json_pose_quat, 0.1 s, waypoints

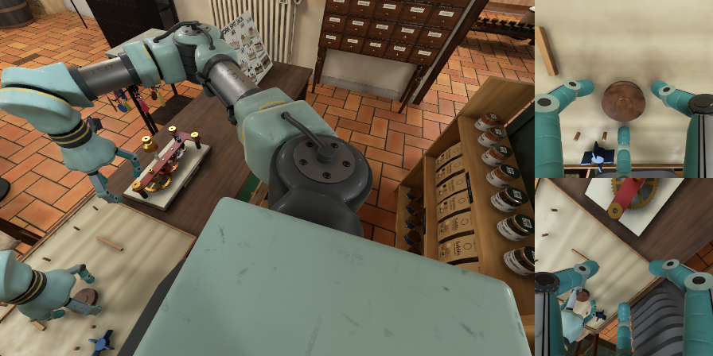R 503 -248 212, 0 0 -100, -100 -9 0, 71, tips 0 -44 146, 38 22 146, -38 22 146. L 520 2 26, 0 0 -100, 42 -91 0, 80, tips 0 46 147, 43 -25 147, -42 -24 146. Base. Head -71 53. Camera 51 -72 653, 19 -57 -80, -95 -33 0
{"right": {"position": [0.503, -0.248, 0.212], "rotation": [0.001, -0.740, 0.673, 0.002], "gripper": 0.071, "thumb": [0.000, -0.044, 0.146], "index": [0.038, 0.022, 0.146], "middle": [-0.038, 0.022, 0.146]}, "left": {"position": [0.520, 0.002, 0.026], "rotation": [0.002, -0.977, -0.214, 0.001], "gripper": 0.080, "thumb": [0.000, 0.046, 0.147], "index": [0.043, -0.025, 0.147], "middle": [-0.042, -0.024, 0.146]}, "base": [0.000, 0.000, 0.000], "head": [-1.239, 0.925]}

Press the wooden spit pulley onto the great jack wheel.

{"right": {"position": [0.504, -0.247, 0.211], "thumb": [0.000, -0.045, 0.146]}, "left": {"position": [0.520, 0.002, 0.072], "rotation": [-0.003, -0.977, -0.214, -0.001], "gripper": 0.067, "thumb": [0.000, 0.044, 0.147], "index": [0.039, -0.022, 0.147], "middle": [-0.038, -0.022, 0.147]}, "head": [-1.233, 0.924]}
